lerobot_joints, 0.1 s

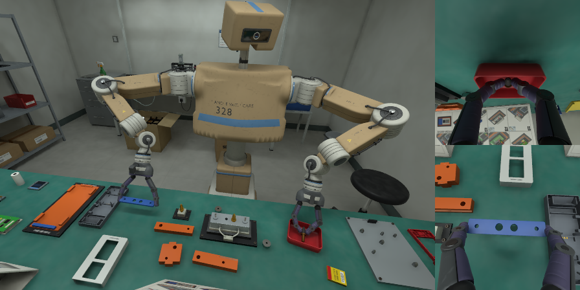R joints 92 66 -123 127 -35 -45 -139, 401 -354 60, 57 0 -82, 0 -100 0, 126, tips 0 -76 145, 0 71 145. L joints 87 50 -120 120 -39 -42 44, 406 271 26, 49 -9 -87, 19 98 0, 9, tips 0 14 146, 0 -11 147. Torso joints 507. Base. Camera 903 9 641, -85 -10 -51, -14 99 3
{"right_j1.pos": 92.3, "right_j2.pos": 66.5, "right_j3.pos": -123.5, "right_j4.pos": 126.6, "right_j5.pos": -35.3, "right_j6.pos": -45.1, "right_j7.pos": -139.5, "right_grip.pos": 100, "right_thumb_x.pos": 0.0, "right_thumb_y.pos": -76.2, "right_thumb_z.pos": 144.8, "right_index_x.pos": 0.0, "right_index_y.pos": 71.3, "right_index_z.pos": 145.3, "left_j1.pos": 87.2, "left_j2.pos": 49.7, "left_j3.pos": -120.3, "left_j4.pos": 120.2, "left_j5.pos": -39.4, "left_j6.pos": -41.8, "left_j7.pos": 44.4, "left_grip.pos": 7, "left_thumb_x.pos": 0.0, "left_thumb_y.pos": 14.4, "left_thumb_z.pos": 146.4, "left_index_x.pos": 0.0, "left_index_y.pos": -11.5, "left_index_z.pos": 146.8, "t1.pos": 507.3, "forward.pos": 0.0, "left.pos": 0.0, "turn_left.pos": 0.0}

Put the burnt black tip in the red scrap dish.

{"right_j1.pos": 92.4, "right_j2.pos": 66.5, "right_j3.pos": -123.4, "right_j4.pos": 126.7, "right_j5.pos": -35.4, "right_j6.pos": -45.0, "right_j7.pos": -139.4, "right_grip.pos": 92, "right_thumb_x.pos": 0.0, "right_thumb_y.pos": -55.5, "right_thumb_z.pos": 150.9, "right_index_x.pos": 0.0, "right_index_y.pos": 40.8, "right_index_z.pos": 149.7, "left_j1.pos": 88.8, "left_j2.pos": 49.8, "left_j3.pos": -120.5, "left_j4.pos": 121.3, "left_j5.pos": -40.9, "left_j6.pos": -41.2, "left_j7.pos": 45.9, "left_grip.pos": 16, "left_thumb_x.pos": 0.0, "left_thumb_y.pos": 21.3, "left_thumb_z.pos": 146.3, "left_index_x.pos": 0.0, "left_index_y.pos": -19.1, "left_index_z.pos": 146.8, "t1.pos": 507.1, "forward.pos": 0.0, "left.pos": 0.0, "turn_left.pos": 0.0}
